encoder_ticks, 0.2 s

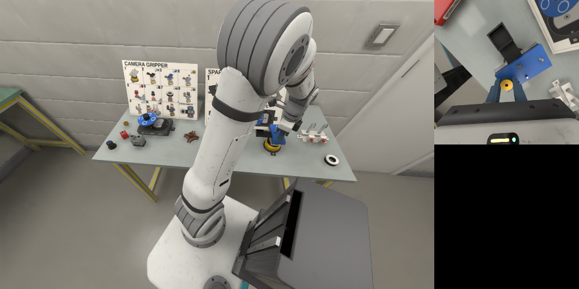R joints 108 17 113 0 50 -101, -85 -439 119, 0 -1 -100, -14 -99 1, 25. Torso joints 407. Base. Head -62 52. Camera -41 84 632, 29 -54 -79, -88 -47 0
3281,2240,3331,2053,2618,900,25,407,0,0,2048,1342,2639

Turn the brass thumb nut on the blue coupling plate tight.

3280,2239,3332,2050,2616,1210,17,407,0,0,2048,1342,2639
